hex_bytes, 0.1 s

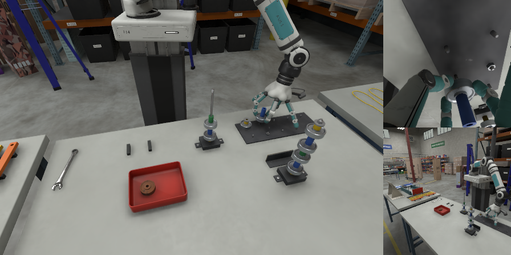R 316 537 671, -24 96 -15, -80 -28 -53, 48, tips 0 2 141, 114 -37 128, 29 37 146, -29 37 147, -111 -36 129. Base. Camera 575, -1 67 74, 100 1 0

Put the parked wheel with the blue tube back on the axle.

7EC8D776F800800800CAF800800800800800800800800800800800800800800800800800800
